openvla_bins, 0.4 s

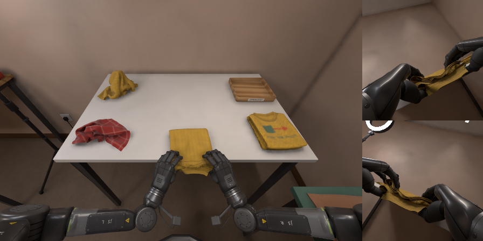R 101 169 626, -45 -25 86, -8 -95 -32, 16, tips 15 42 122, 21 72 125, 4 74 125, -12 78 121, -28 89 109. L -9 170 626, 45 -25 86, -8 95 31, 17, tips 15 -38 123, 21 -65 125, 4 -75 125, -12 -79 121, -28 -69 110. Base. Head 0 42. Camera 1349, 0 -70 -72

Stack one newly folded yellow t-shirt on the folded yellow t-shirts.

128 128 128 128 128 128 59 128 126 129 128 129 128 128 128 128 128 128 128 128 126 128 128 128 128 128 128 128 59 128 131 128 128 127 128 128 128 128 128 128 128 128 128 128 128 128 128 128 128
